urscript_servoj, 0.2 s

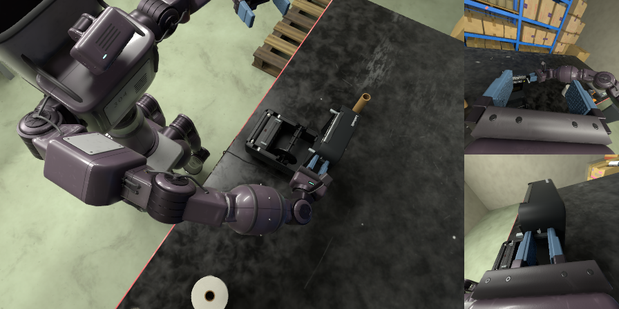R joints 111 21 -124 50 -126 -56 63, 764 137 255, -4 99 -14, 100 3 -7, 24. L joints 15 83 45 143 74 -51 -131, 462 291 543, 89 -46 -7, -45 -89 12, 94. Torso joints 200. Camera 721 -281 1140, -20 32 -93, 84 54 0
servoj([1.9338, 0.3691, -2.1606, 0.8745, -2.2007, -0.9855, 1.1039]) # right
rq_move(191) # right
servoj([0.2628, 1.4481, 0.7847, 2.4985, 1.2867, -0.8899, -2.2901]) # left
rq_move(0) # left
set_torso([0.200])

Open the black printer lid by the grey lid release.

servoj([1.8857, 0.2854, -2.1949, 0.6720, -2.2116, -1.0756, 1.2988]) # right
rq_move(255) # right
servoj([0.2614, 1.4447, 0.7870, 2.4987, 1.2889, -0.8902, -2.2937]) # left
